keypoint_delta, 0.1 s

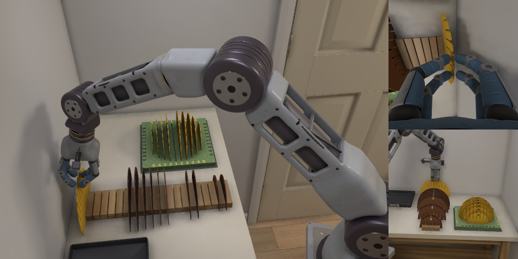R -308 730 676, -24 97 -3, -96 -24 -11, 6, tips 18 -11 146, 18 11 146, -18 12 146, -18 -11 146. Base. Camera 854, 0 64 77, 100 0 0

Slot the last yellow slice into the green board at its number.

R500503500504501500495499499t500501500i500500500m500499500r500500500 B500500500
